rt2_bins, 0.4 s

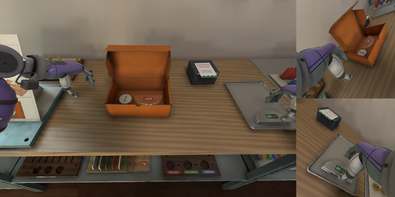R 479 -481 901, 0 0 -100, 100 1 0, 66, tips 15 6 125, 21 88 125, 4 88 125, -12 89 122. L 519 230 968, 12 -8 -99, -81 57 -15, 52, tips 15 -13 124, 21 -80 125, 4 -80 125, -13 -81 122. Base. Head 0 48. Camera 169 0 1301, 67 0 -74, 0 -100 0

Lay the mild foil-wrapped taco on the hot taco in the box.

0 128 128 103 128 128 130 92 128 130 128 128 125 128 128 125 128 128 125 128 128 128 128 128 128 128 116 128 128 128 128 128 128 128 128 128 128 128 128 128 128 128 128 128
